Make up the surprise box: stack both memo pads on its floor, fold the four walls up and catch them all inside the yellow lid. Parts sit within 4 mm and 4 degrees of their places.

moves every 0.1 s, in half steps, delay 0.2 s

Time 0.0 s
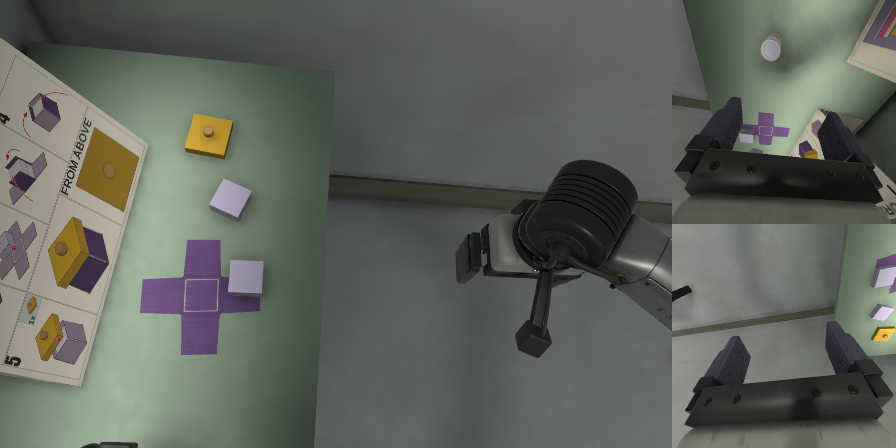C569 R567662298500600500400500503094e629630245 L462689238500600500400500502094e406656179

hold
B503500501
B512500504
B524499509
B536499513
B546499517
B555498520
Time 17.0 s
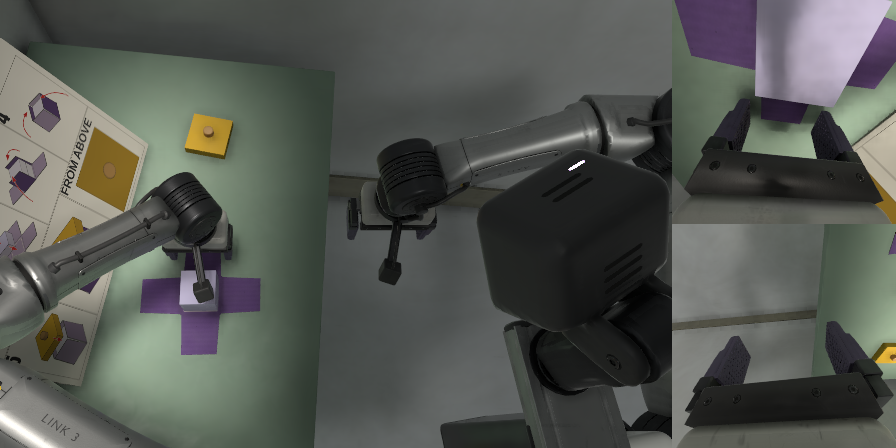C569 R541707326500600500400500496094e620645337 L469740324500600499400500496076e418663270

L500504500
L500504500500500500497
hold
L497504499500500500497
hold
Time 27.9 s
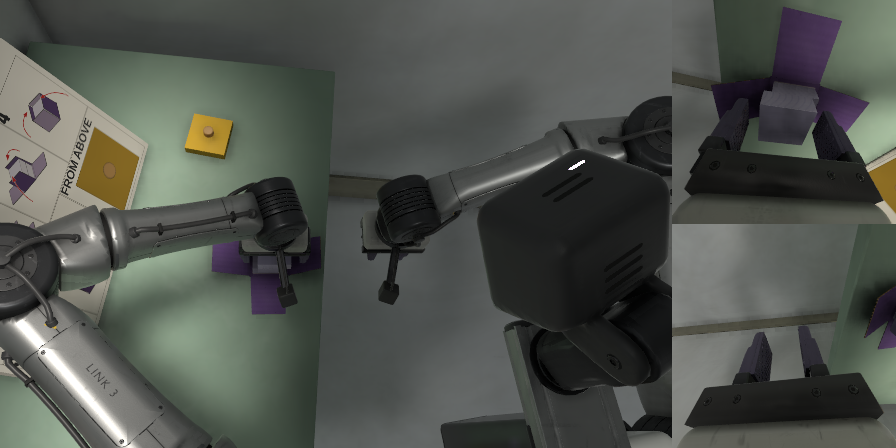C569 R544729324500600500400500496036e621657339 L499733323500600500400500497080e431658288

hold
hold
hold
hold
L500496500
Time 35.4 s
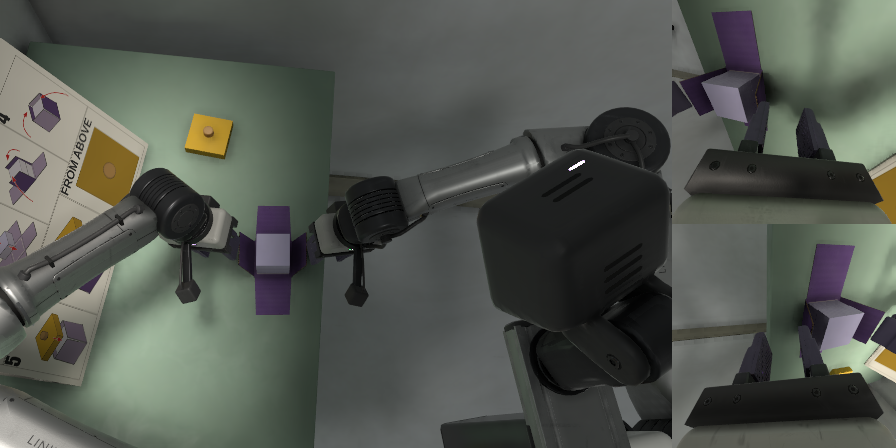C569 R521728321470595495409470470036e613664339 L476728323530595497407529522036e415661263

R505498459505464493500 L493498542506536506500e518494538
R499500457507464492500 L501500543507536508500e525488546
R495502457508464493500 L505500543507536508500e523494542
R490504456506464494500 L509502541507536508500e526502543
R487502459506464494500 L513502541507536508500e528496544
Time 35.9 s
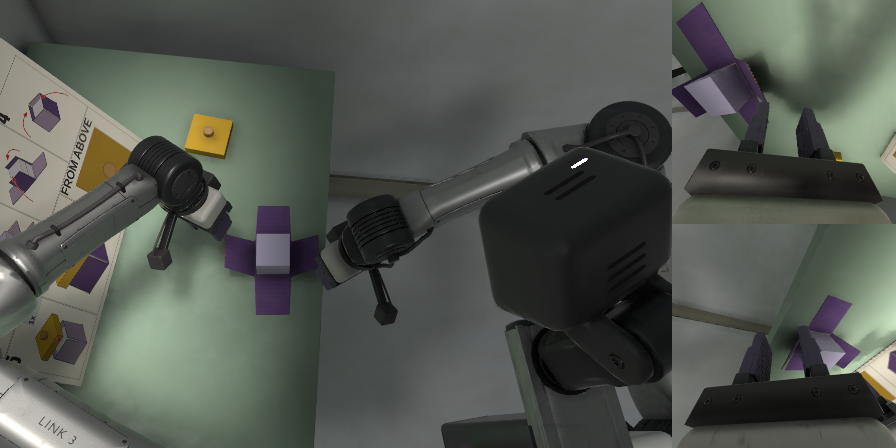C569 R523728311478597493423478440036e608662339 L474728334522597494418522553036e420660273

R484506463505464493500 L515508540507536508500
R480502463506464494500 L520504537506536506500
R475504466508464493500 L524506535506536506500
R471508468508464493500e440492485 L527508533507536505500
R470510473506464494500e444490485 L530508527508534507500
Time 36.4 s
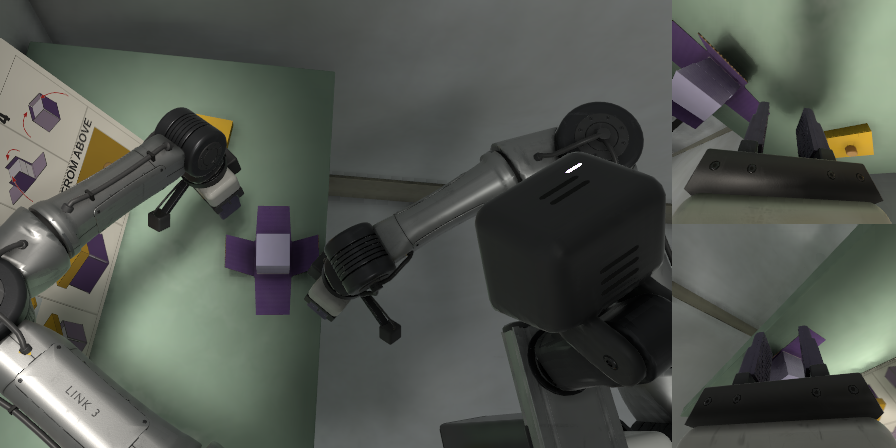C569 R519728300486599493445486417036e595661337 L478728344514599493439514578036e427660284

R467510477506464494500e448498485 L533508523507536508500
R466510480506464494500 L535510522506536506500
R466512480508464493500 L535512522506536506500
R464512481508464493500 L536510519508536507500
R464514483506464494500 L537516518508534507500
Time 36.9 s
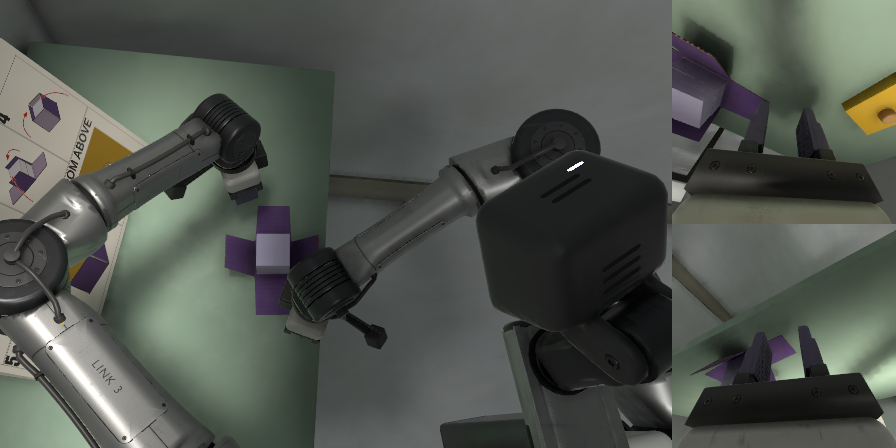C569 R511731294494600495475494403036e581660332 L487731351506600495467506594036e435661293

R462520484506468494500 L539522518506532506500
R465528485506472494500 L536528517505528504500e534508529
R473538492504482498500 L525538509504518503500
R484542500 L514542501
R493534504 L507536496
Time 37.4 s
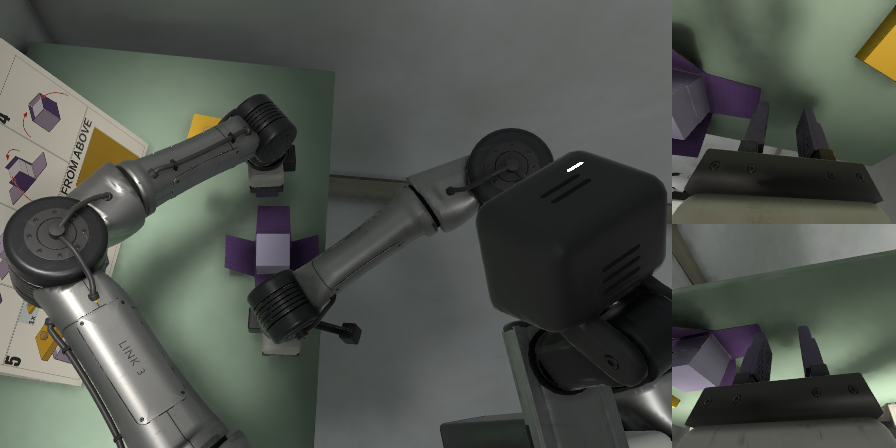C569 R502736290500600500503500400036e569664326 L496736355500600500494500600036e443663300

R500520504 L504520495
R499510507 L500508496
R499506507 L499506494
R499506512 L499506489
R499506514 L500504487
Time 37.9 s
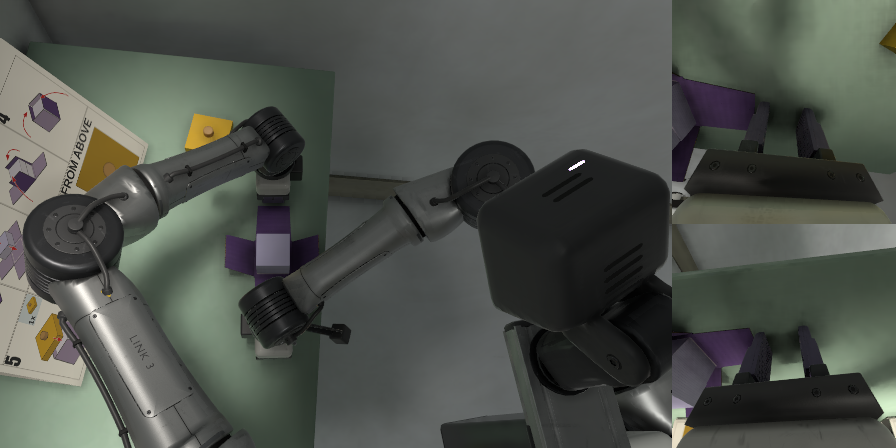C569 R500742290500600500504500400035e568666326 L497742355500600501496499600036e444666300

L500504487
R500502504 L500502491
R499492503 L500492491
R500480504 L501480488
R500470509 L501470488
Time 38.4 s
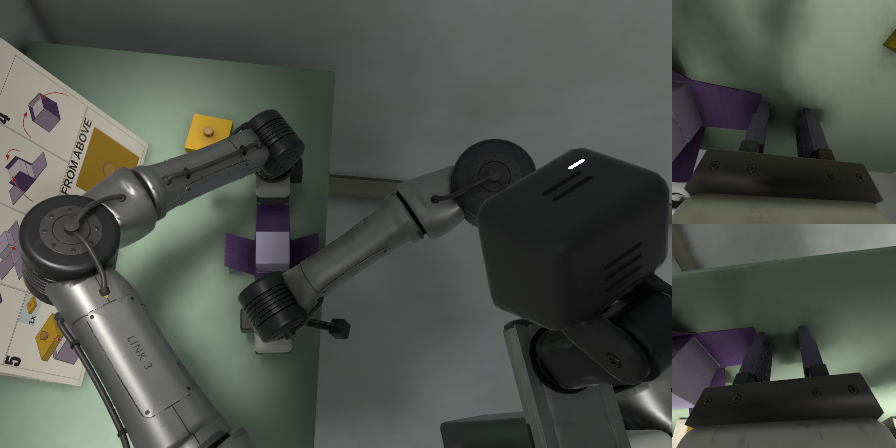C569 R500742292500600500505500400035e569666326 L497742354500600501496499600035e443666300

R499470514 L501470490497500499500
R501472518507500501500 L502472487491500500500
R500474521514500501500 L501476481486500499500
R500478525521500500500 L501478477481500499500e504484503
R499480528523502501500 L502482474477500499500
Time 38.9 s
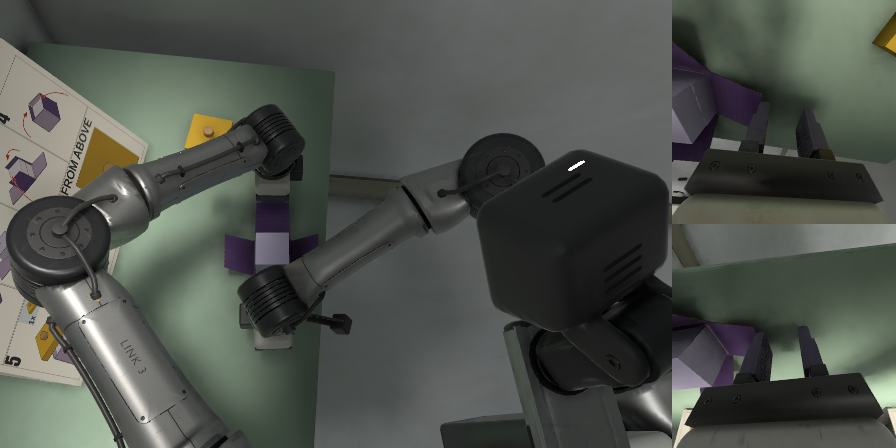C569 R500735293499600502505502400035e569661327 L497735351500600498496502600035e442662299

R500486534525502500500 L502488470475500500500
R499492537525500500500 L502492465474498498500
R498494535523500501500 L502494462477500499500
R498496535520500503500 L501496463479500500500
R498498535517500502500 L502498465481500499500
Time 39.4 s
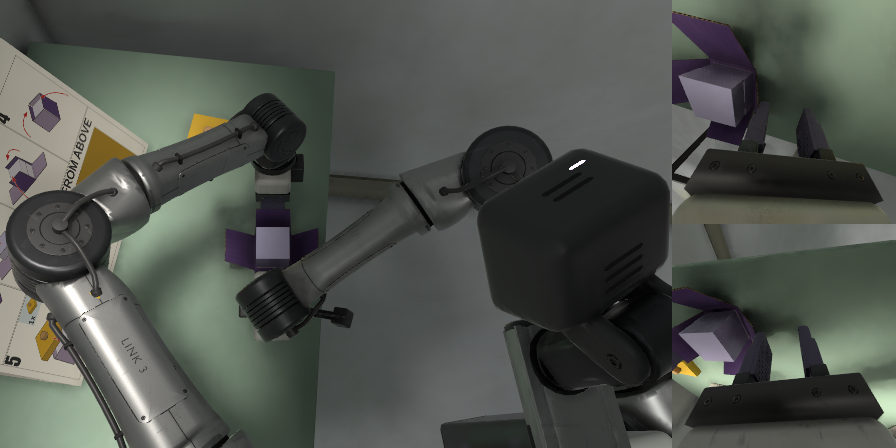C569 R500731301499597522504523403035e567653325 L498731344501598478495522597036e442661299

R499498532514500501500 L503498471486500499500
R500500521509500500500 L501500481491500500500
hold
hold
hold
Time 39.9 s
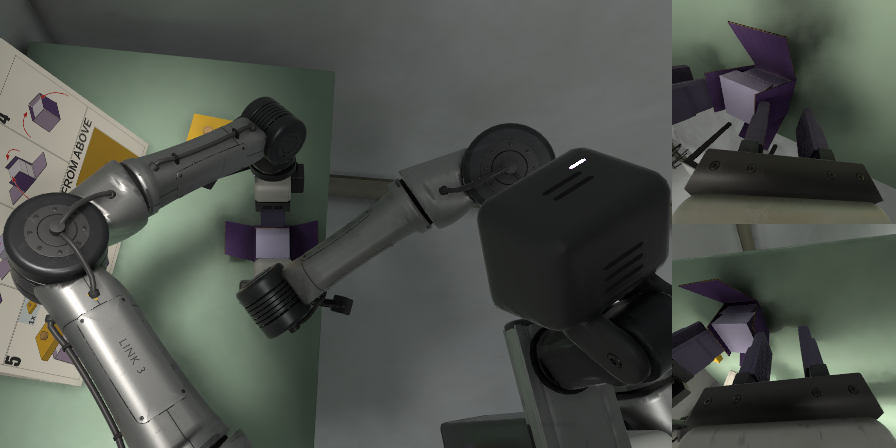C569 R500730308498594534504534406035e566651324 L498730338502594466496534594035e442661299

L503514510500504500500
R500506500 L504524525500508500500
R498504492500504500500 L505536531
R498502483500508500500 L504542528e522518515
R496506472 L500530521
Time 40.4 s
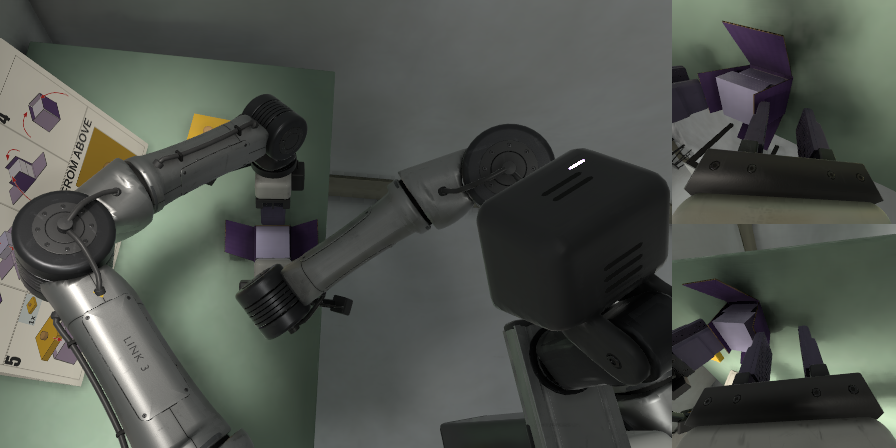C569 R499730308498594535503535406036e566651324 L498733341500594465499535594036e445664301

R498516467497502499500e489526497 L499514514
R501526463e494546501
R502530465e494558501 L501502502
R500528479e499550503
R498520496e506536506
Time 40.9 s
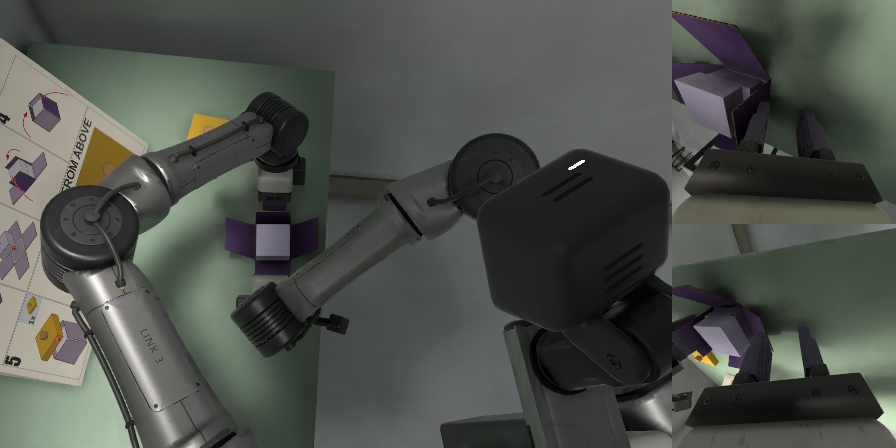C569 R499734301500594534500534406036e563659323 L499738345500594466499534594036e448666303

R500512504
hold
hold
L500500500
hold
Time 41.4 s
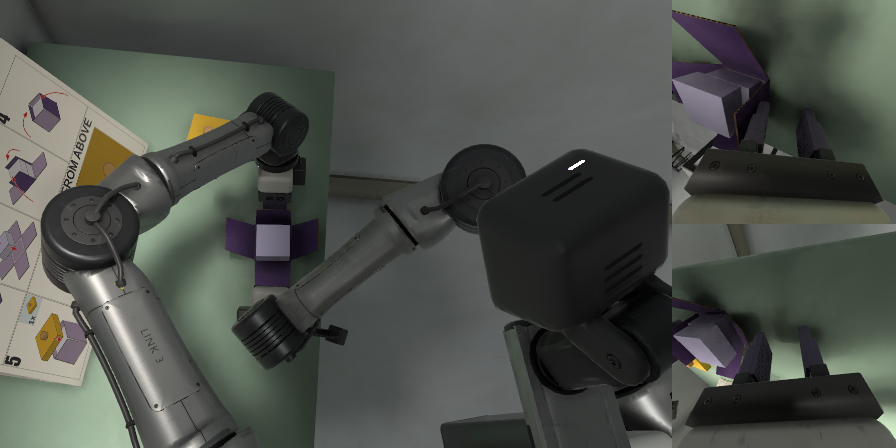C569 R499738299500594534500534406036e564664323 L499738345500594466499534594036e448666303

R499500503
R499502512500498500500
R501502518501496502500
R501500518
R501496515500498500500
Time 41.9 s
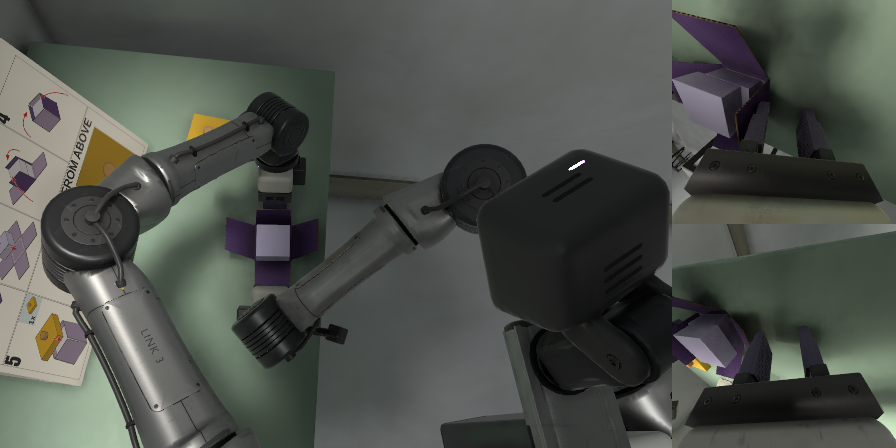C569 R499738301500594534501534406036e565664324 L499738345500594466499534594036e448666303

R499488514
R500480516
R500478521
R500480525
R499484528
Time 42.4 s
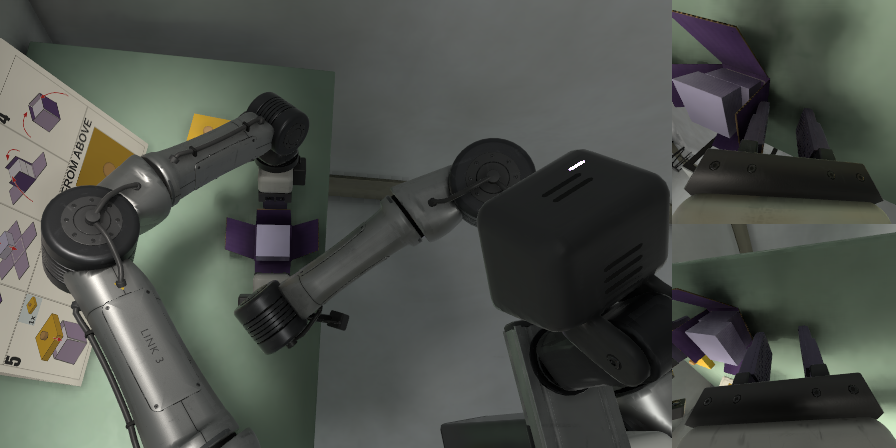C569 R499735305499594534502534406036e567661325 L499738345500594466499534594036e448666303

R499486528
R498490526
R499492523
R500496521
R501498518
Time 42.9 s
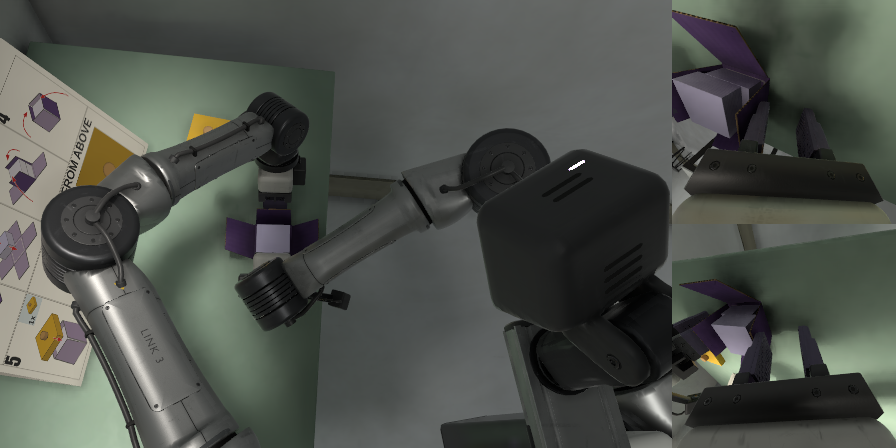C569 R499731312499594534502534406036e570659327 L499738345500594466499534594036e448666303

R500500516
R499500512
R499500507
R500500504
hold
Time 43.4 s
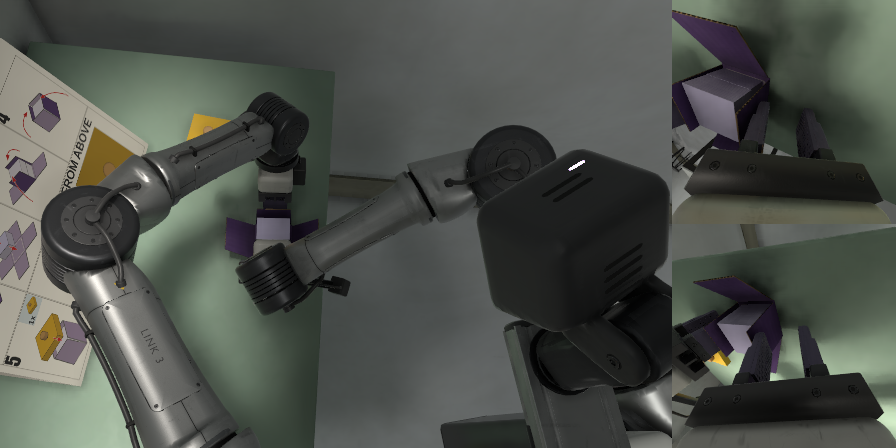C569 R499731316499594534502534406035e571659327 L499738345500594466499534594036e448666303

hold
hold
R500492475 L500478530
R503484451500500504500 L498454556
R509482450501500515500 L498422560502502499500
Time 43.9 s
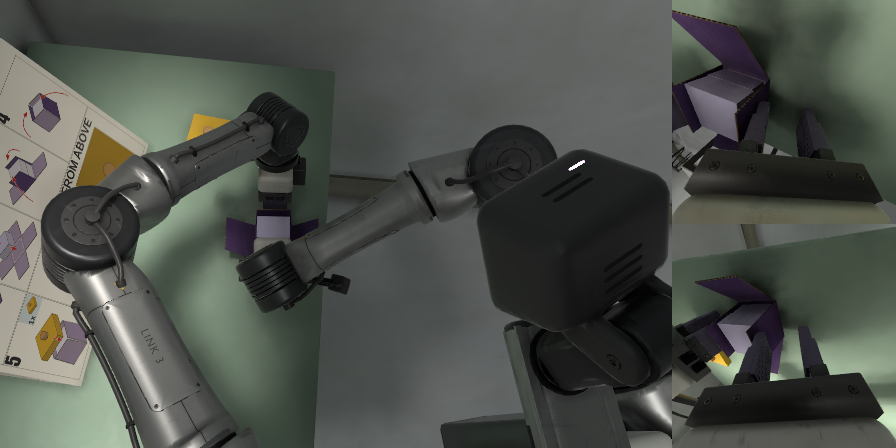C569 R499730314499594534502534406036e571659327 L499737347500594466499534594036e449666304

R516484466502502524500 L495406546504502498500e513456507
R524486480503502530500 L487394539510504493500e493446492
R527488490504502532540 L474402537516506487500e480454484
R532490501503502530540 L447428545518506483500e472470479
R533490507501502531540 L421460552518506483500
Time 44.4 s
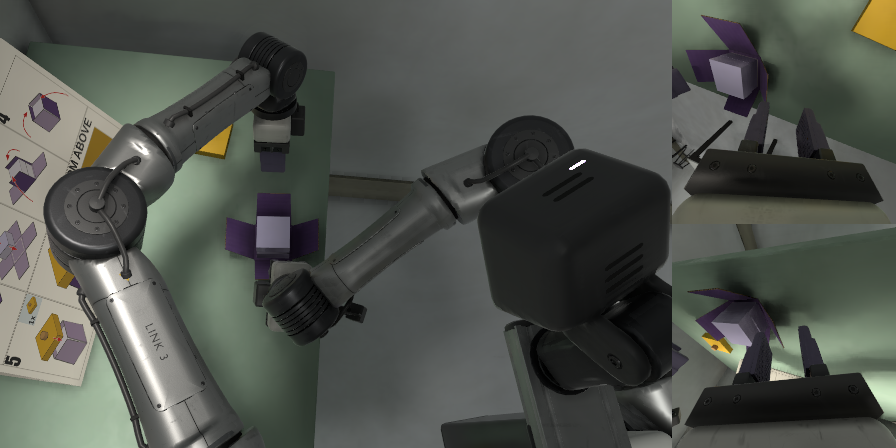C569 R504726306479591537493537407036e578656331 L496713360505596472504528596036e450655304

R534492513501502531540 L405488556518506483500
R532492517503500530540 L405506556518506483500
R530496522503500530540 L411534550519506485500
R526498527504502532540 L424556544519506485500
R517502532502502533533 L445570532516506487500e495542498
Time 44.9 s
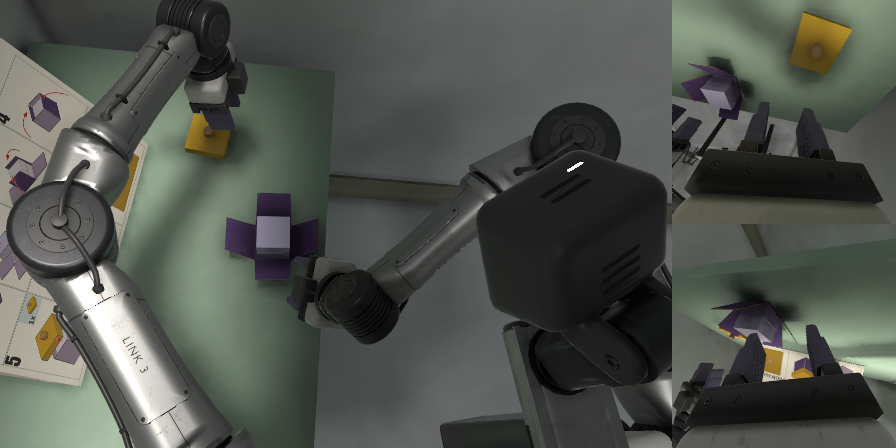C569 R512724310456581539483535408061e595660337 L474710373518597487512511599036e444658301

R506504533503502530500 L464566522513504491500
R501504522 L484542513509502495500
R499502510501500506500
L498500501
hold
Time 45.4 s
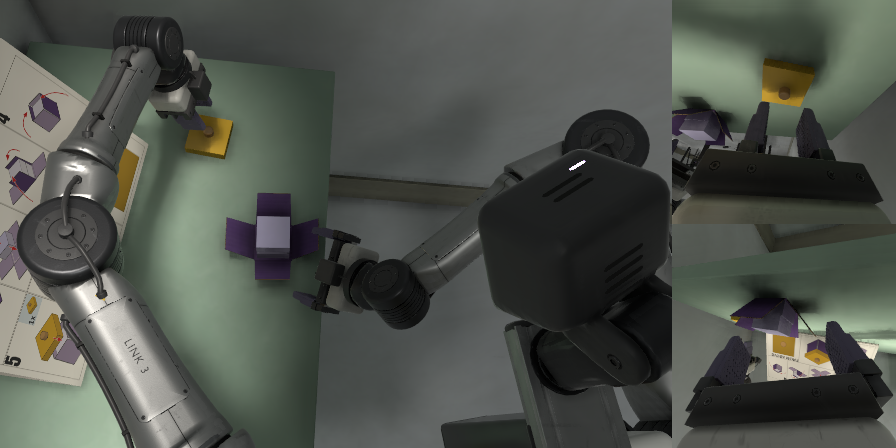C569 R514724316441570541475532409094e607667339 L465723379526597496516500599036e444666300

L503506501
L511532499
L517558498
L518564495
L514550497502500499496
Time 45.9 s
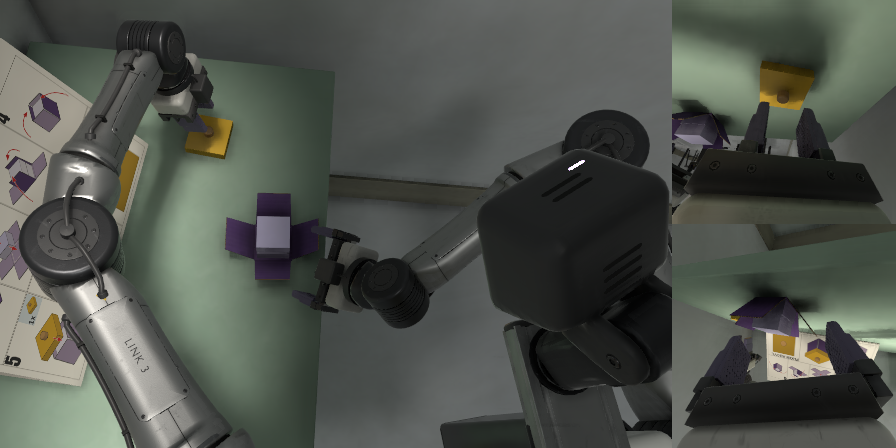C569 R514724316441569541475532409094e607667339 L466729378525597496516500599036e444670301

R500500500 L506528499
L500512500500500500500
L500502500500500500496
hold
L500500500500500500496
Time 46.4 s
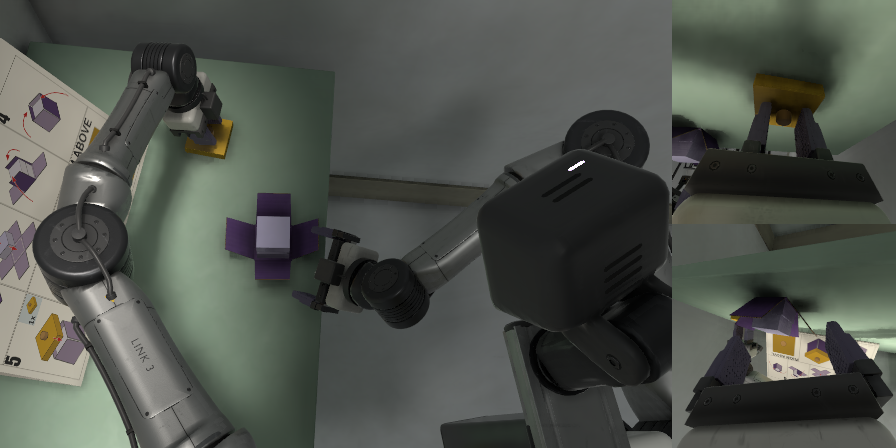C569 R514724316441569541475532409094e607667339 L468736378526597496516500599029e445674301

hold
L500500500500500500496
hold
L500500500500500500496
hold
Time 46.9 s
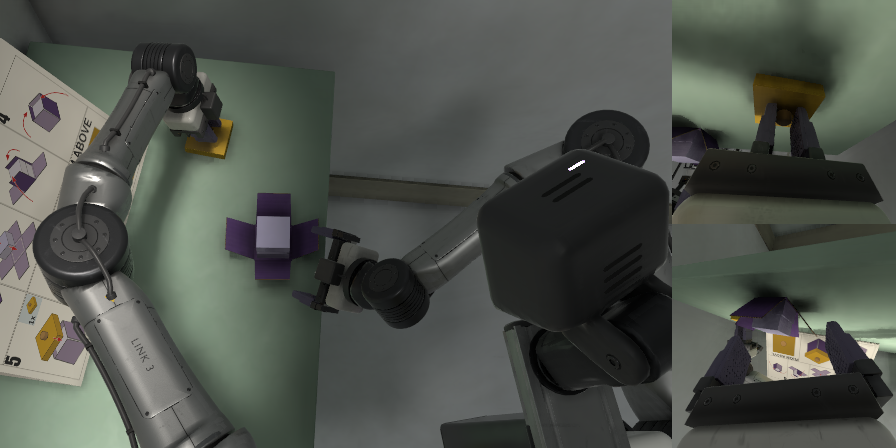C569 R514724316441569541475532409094e607667339 L468736378526597496516500599021e445674301

L500500500500500500496
L504494498
L517470489500496500496e485474494
L535446476500492500500
L559446459500484500500
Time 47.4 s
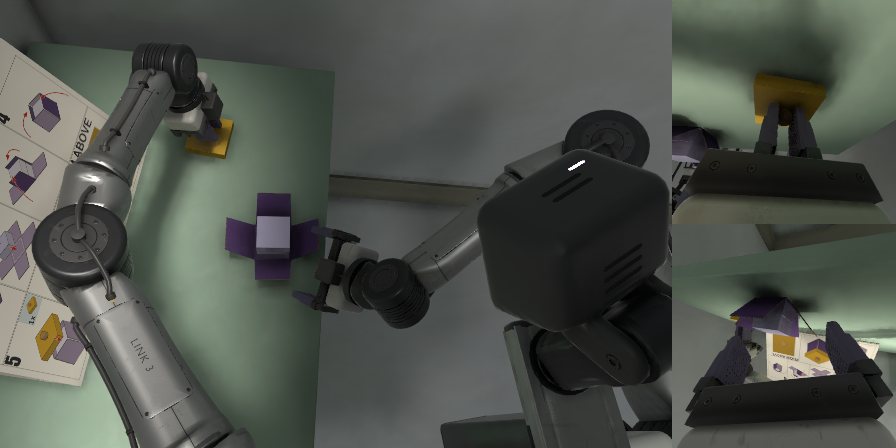C569 R514724316441569541475532409094e607667339 L470734377526597496515500599016e444672300

L578464446500480500500
L580480445499480498500
L567488455499484498500
L539494475497490499500
L514496492
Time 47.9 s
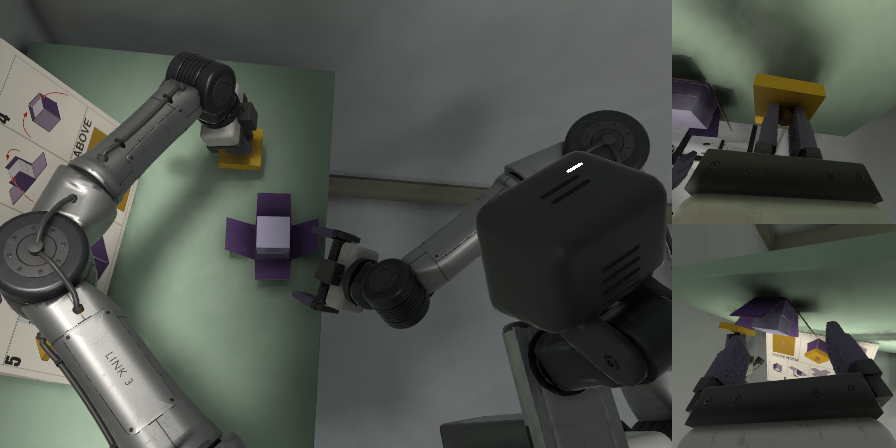C569 R514724316441569541475532409094e607667339 L487725365526597501499499600016e437665294

hold
L500500500
R498502501 L501502497502500499500
R487516509 L501506486e488496491
R475530521 L500508475503500496500e480496484
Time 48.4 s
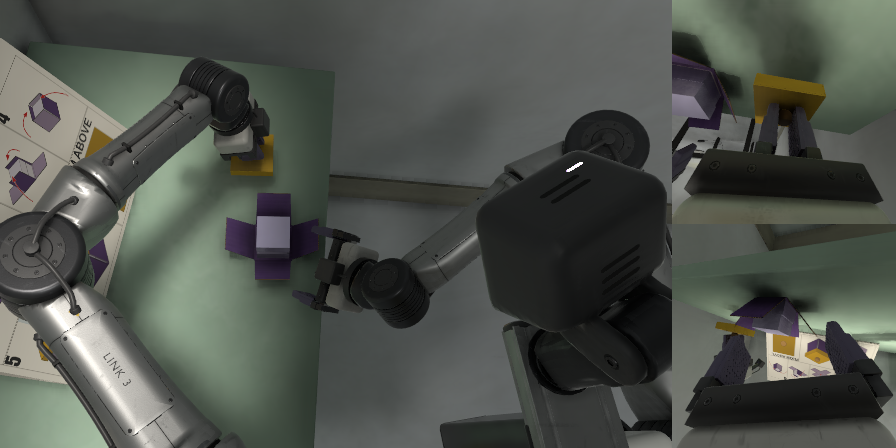C569 R514724316441569541475532409094e607667339 L489725364526597501498500600016e437664294

R471532522 L499510473
R476528520500498500500 L498508476
R487514518 L503504480
R498502522 L503498485
R501494522 L502492483
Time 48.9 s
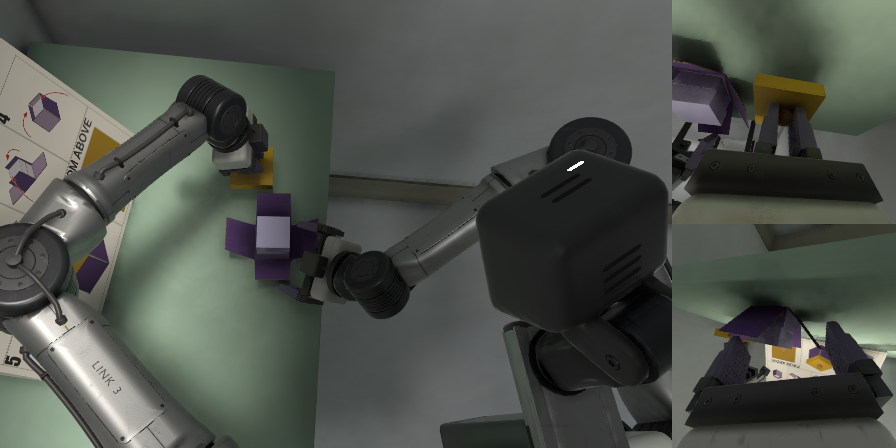C569 R508731321441570541475532409094e604671338 L489726358528596502498499600016e433664290

R500492521 L499486478
R498494522 L499484473
R499498523 L500484470
R501500522 L501490468
R500500521498500501500 L502494470
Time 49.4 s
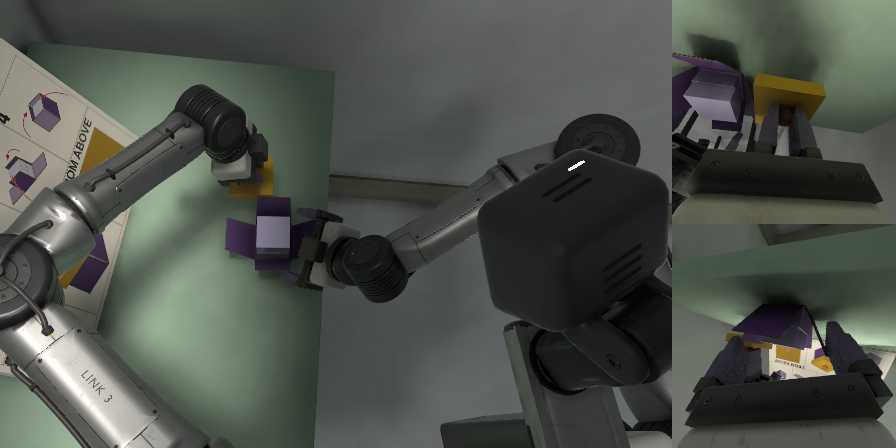C569 R508730327441569541475532409094e606669338 L489723352527596502498499600016e429662287

R496504514490492503500 L502496478
R493508508482484505500 L501498490
R493510504478482505500
R494508501478480505500 L500500500
R493508499478480505500
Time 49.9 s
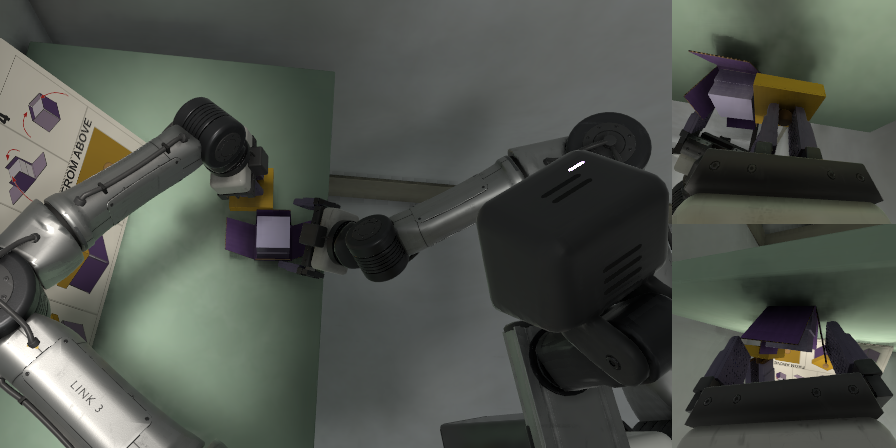C569 R507731330436571528483522404094e609668339 L489722347528596502498499600016e427662284

R493508499478478505500
R490510499478478505500
R490506499481480506468 L496498500501500497500
R494504501488488504500 L481486499501500486500
L465476494501500472500
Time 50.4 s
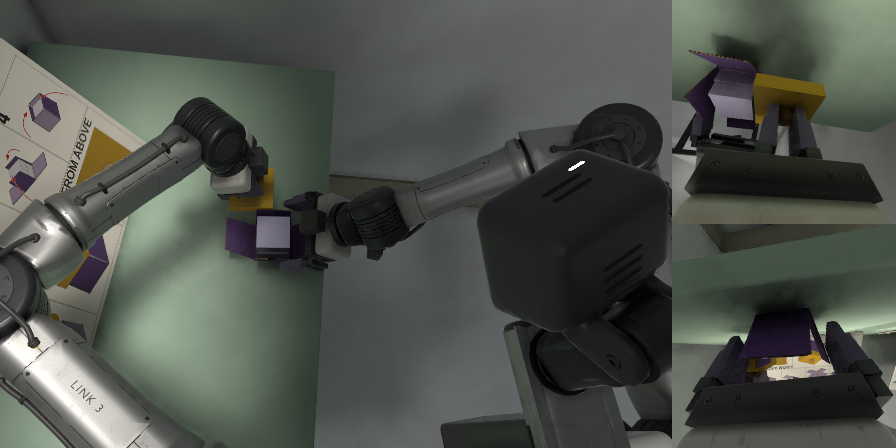C569 R505734330429571501501502400094e608660339 L489722347528596502498499600016e427662283

L460478476501500463500e458512439
L468484458500500462500e457518430
R501500497 L482490446501500463500e461522428
L491498441501500463500
L496500438501500463500
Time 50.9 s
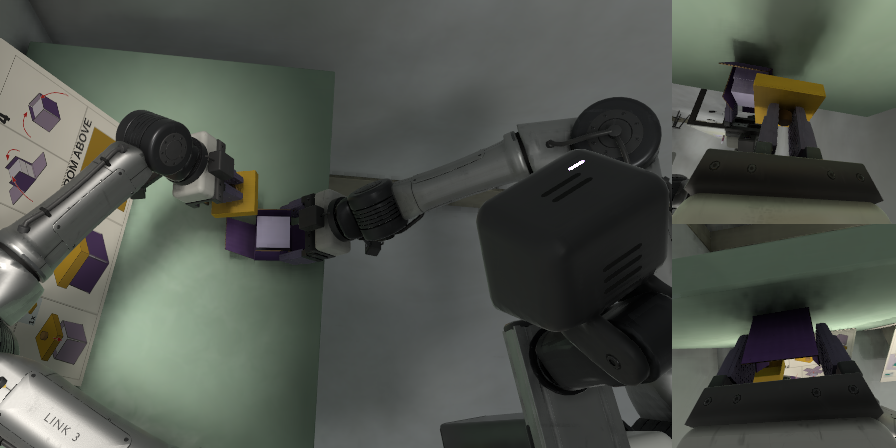C569 R504734330429570498503500400063e607658339 L481717340555584503497499600016e417666268

L496502443500500466500
L497500465500500479500
hold
hold
hold
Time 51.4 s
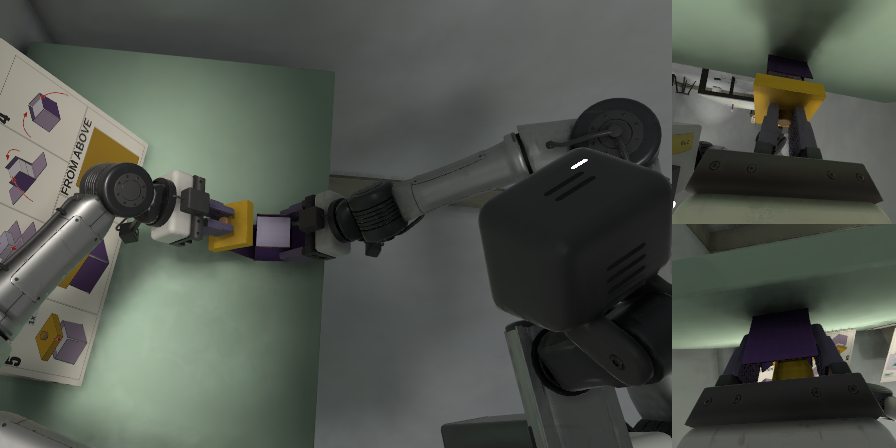C569 R505734329429570498503500400062e607659339 L480718329572569503497499600016e412671256

L500500500
L502502499
L506512499499500498500
L509524500499502498500
L513526500
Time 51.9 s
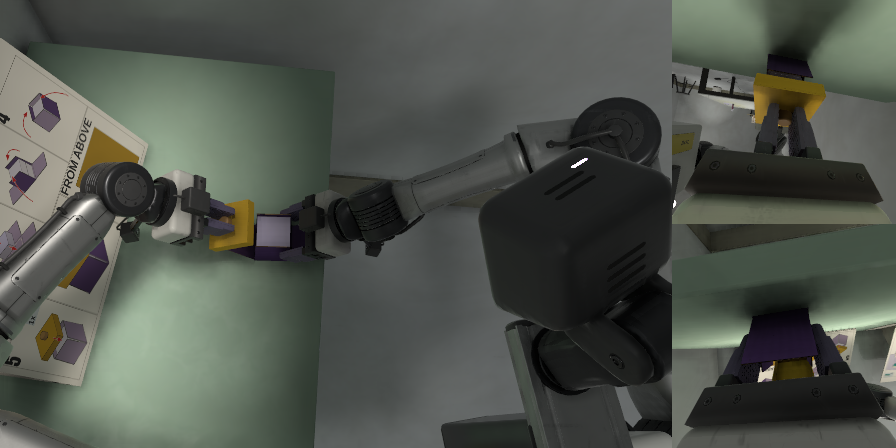C569 R505734330429570498503500400062e607659339 L481718329572569503497499600016e412671256

L516520500
L522508502
L525494500500500504500
L528486501499500507500
L530486500500500509500e507484521
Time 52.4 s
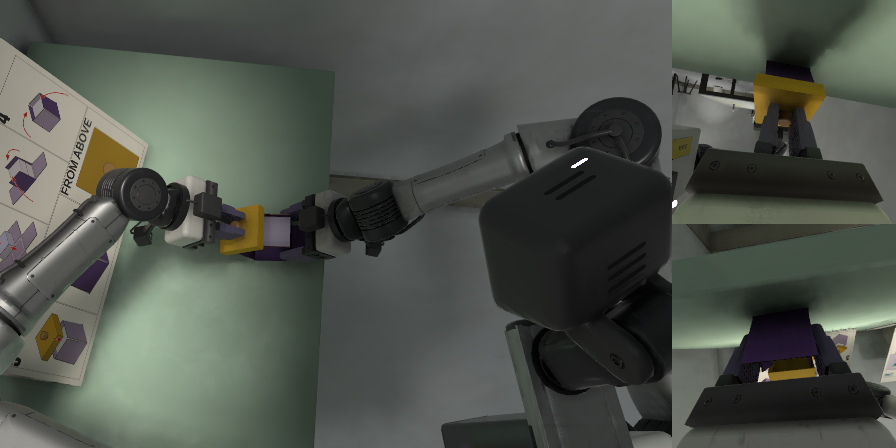C569 R505734330429570498503500400062e607659339 L486722329572570502498500600016e413673259

L530490502499500512500e509482525
L530490502500500513500e510482527
L530494500500500513500
R500500500498500501510 L527498499500500513500
R500498500 L522500499499500510500
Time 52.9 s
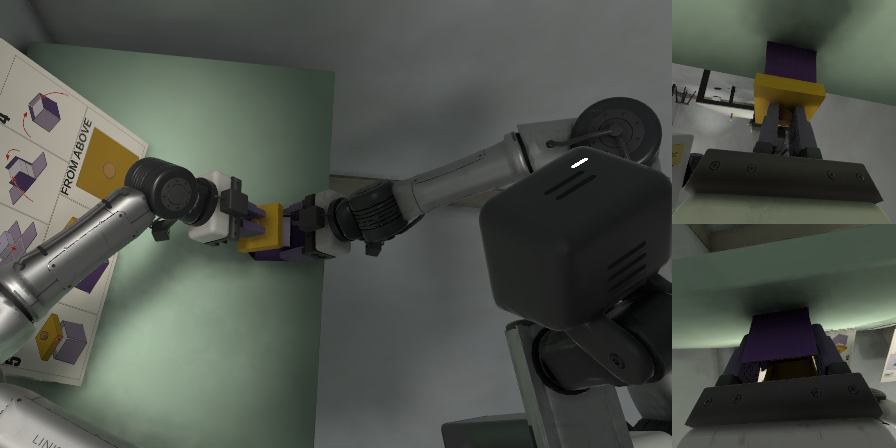C569 R505734330429571498503501400062e607659339 L494719330564577502498499600016e415669265

L517500502499500507500
hold
R503498501501500497500
R518484499501500493500
R536468499500502487463
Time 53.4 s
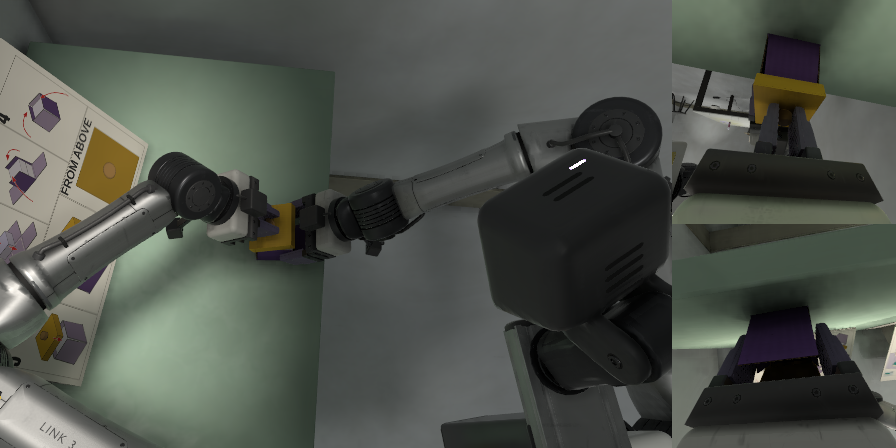C569 R505733330429571498503500400072e607658338 L497719330559580502498499600016e417667268

R553464501499502482500
R563474502499500478500
R567498502499500478500
R564522501500500479500
R546542498499500482500
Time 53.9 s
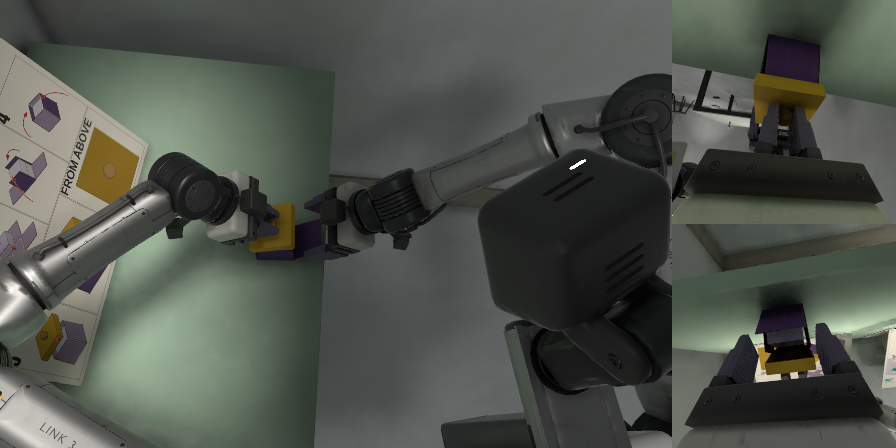C569 R518727330441581499502499400065e607636335 L497719330559580502498499600016e417667268

R520548498500498484500 L502500499
R486532499e471520502
R463508499501500497500e482526505
R463492499e486520503
R470488500e492512502
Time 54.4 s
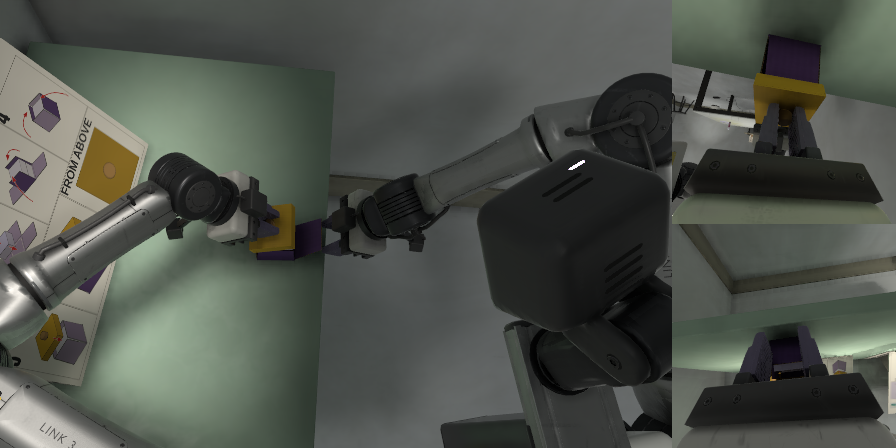C569 R521736330450586498502499400035e602639335 L497719330559580502498499600016e417668268

R472490499e495516503
R472492499e495514503
R472494499e487512500
R477496499
R481498499
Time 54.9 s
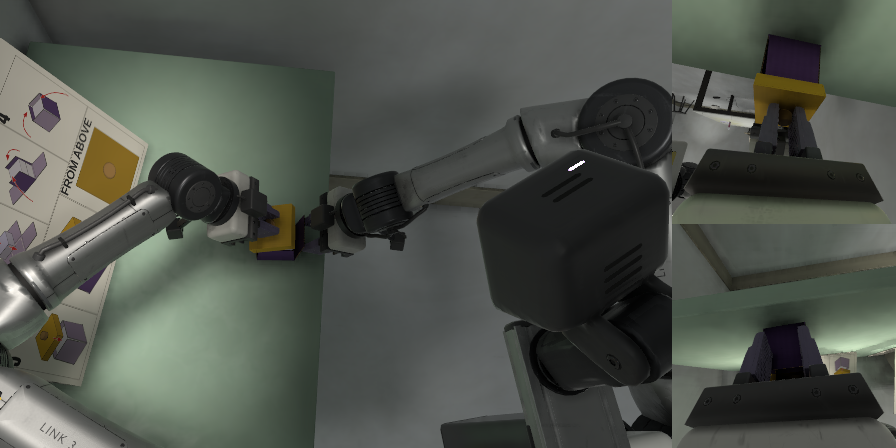C569 R513733330450587499502500400035e600642335 L497719330559580502498499600016e417668268

R489500501 L500500500499500503500
R494502501 L504504500500500516500
R498500501 L509508500500500530500
L512508501499500537500e526464543
L510508501499500537500
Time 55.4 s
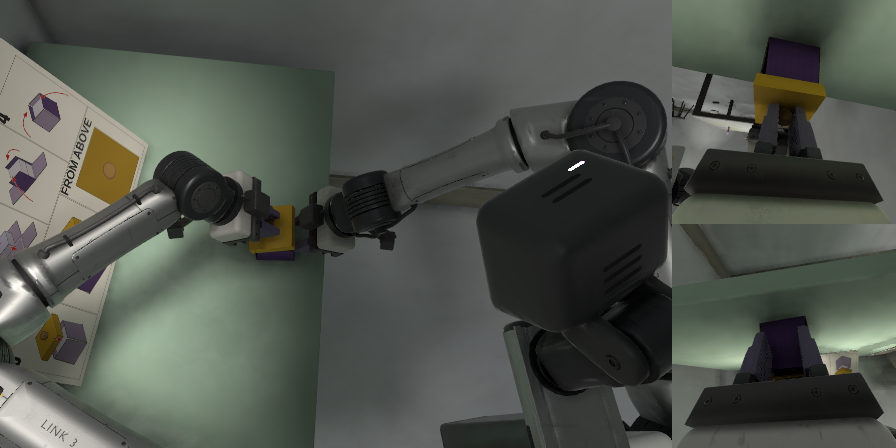C569 R510733330450586498502499400035e598643335 L498720329551586502498499600016e418666271

L505508502498500530500
R502502499 L500510500499500523500
R513500500 L497510499
R530498500 L499510498500500504500
R544490501 L500510500
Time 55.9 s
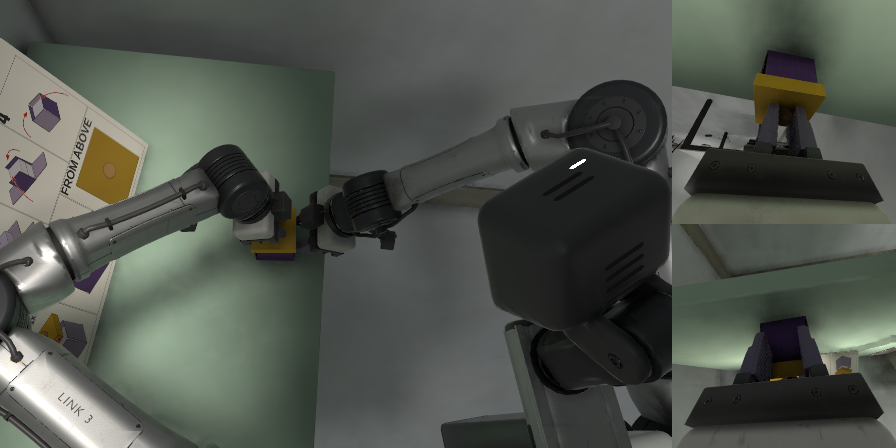C569 R511733330450586498502499400035e599642335 L499722330529596501498499600016e424660279

R556482502 L501508502
R560468502
R556462502 L500500500
R535472502
R513490500
